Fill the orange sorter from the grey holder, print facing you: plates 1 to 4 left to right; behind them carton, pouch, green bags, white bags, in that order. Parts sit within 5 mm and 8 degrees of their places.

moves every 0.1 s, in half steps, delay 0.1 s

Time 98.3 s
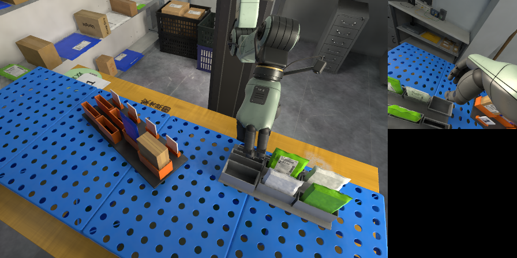C550 R546616331519598488448499415033t519530649i531582650m508582650r487548580e546605440

R620512456486492471500
R615518457485492474500
R609524458487494473500
R595532466489494476500
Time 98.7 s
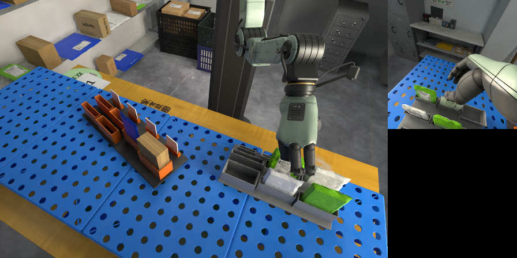C550 R572619321538590480453500412034t519530649i531583650m508582650r487548580e551604439

R576540473489494481500
R548544482494498487500
R523542492496500493500
R508528497
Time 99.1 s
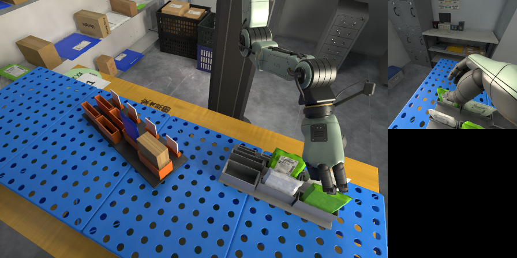C550 R590627314551583476456501410034t519530649i531583650m508582650r487548580e555604438

R503516501499500498500
R500506500
hold
hold
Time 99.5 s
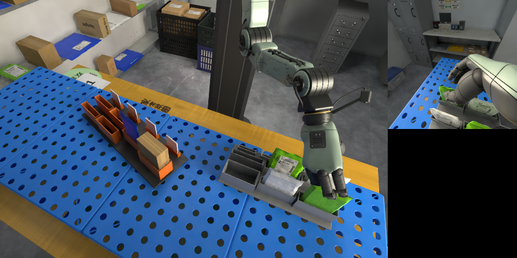C550 R590630313552582475456500410034t519530649i531583650m508582650r487548580e555604439

hold
R500504500
R500512500
R500526500
R499538498t500503500i500498500m500498500
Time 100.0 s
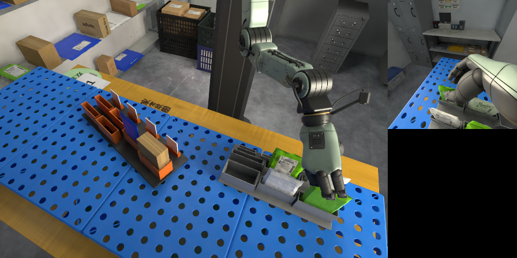C550 R590632313551582475456500410034t519530649i531583650m508582650r487548580e555604440

R499540498t501504500m500499500
R498536501t501511498i499495499m500496499r500500497
R498526501t500503500i500497500m500498500r500500501
R500514500t500504500i500495500m500496500r500500501
